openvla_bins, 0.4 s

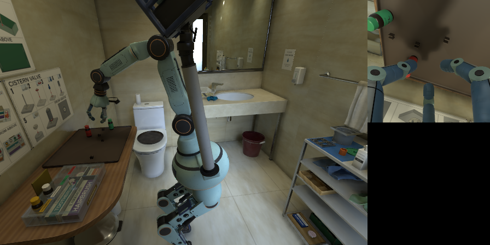R -482 -22 995, -26 85 46, -13 44 -89, 40, tips 0 -28 146, 24 14 146, -24 14 146. Base. Camera 516, -2 -91 -41

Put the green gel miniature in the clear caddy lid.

128 101 195 130 144 141 72 128 128 128 128 128 128 128 128 128 128 128 128
